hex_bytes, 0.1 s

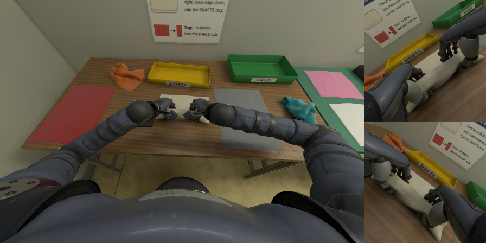R 54 479 335, -20 97 11, -15 -14 98, 27, tips 17 28 124, 21 71 125, 4 69 125, -13 70 121, -27 66 109. L -53 481 340, 21 97 8, -25 13 -96, 21, tips 16 -30 125, 21 -70 126, 4 -61 125, -12 -59 122, -28 -61 109. Base. Head 3 58. Camera 1351, 0 85 53, 100 0 0

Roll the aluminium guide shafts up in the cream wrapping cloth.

800800800800800800DFC800800800800800800800800800800800800800800800800800800800800800D21800800800800800800800800800800800800800800800800800800800800
